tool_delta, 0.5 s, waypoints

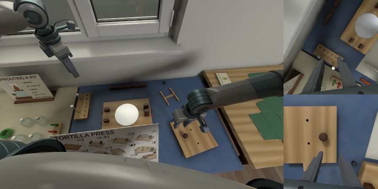R 206 637 212, 0 100 -1, -99 0 -16, 44. L -324 427 400, -1 100 1, 72 1 -69, 36. Base. Head 9 57. Camera 737, 0 84 54, 100 0 0

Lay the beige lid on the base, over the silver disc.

R547470514500499482500 L496462463499500501500
